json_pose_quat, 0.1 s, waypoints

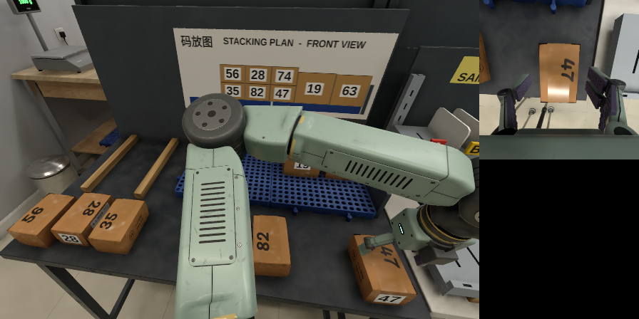R 486 -316 920, 26 -3 -97, -10 -99 0, 95. Base. Head -1 38. Camera 242 -2 1353, 79 -2 -61, -2 -100 0
{"arm": {"position": [0.486, -0.316, 0.920], "rotation": [0.007, 0.990, -0.052, 0.132], "gripper": 0.095}, "base": [0.000, 0.000, 0.000], "head": [-0.025, 0.660]}

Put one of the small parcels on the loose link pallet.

{"arm": {"position": [0.485, -0.315, 0.893]}, "head": [-0.028, 0.660]}
